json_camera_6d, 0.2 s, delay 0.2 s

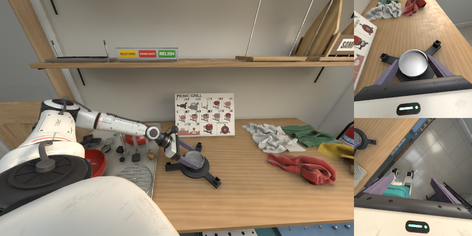R 308 127 24, 0 87 50, 64 38 -66, 128. L 87 203 605, 76 54 35, 5 50 -87, 99. Base. Head 50 30. Camera 1380, 0 -87 -50
{"right": {"position": [0.308, 0.127, 0.024], "rotation": [0.766, -0.321, 0.557, 0.643, 0.382, -0.664], "gripper": 0.128}, "left": {"position": [0.087, 0.203, 0.605], "rotation": [0.643, -0.679, -0.356, 0.046, 0.498, -0.866], "gripper": 0.099}, "base": [0.000, 0.000, 0.000], "head": [0.873, 0.522]}

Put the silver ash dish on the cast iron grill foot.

{"right": {"position": [0.308, 0.127, 0.023], "rotation": [0.766, -0.321, 0.557, 0.643, 0.382, -0.664], "gripper": 0.128}, "left": {"position": [0.088, 0.213, 0.608], "rotation": [0.629, -0.691, -0.356, 0.045, 0.490, -0.871], "gripper": 0.088}, "base": [0.000, 0.000, 0.000], "head": [0.872, 0.522]}
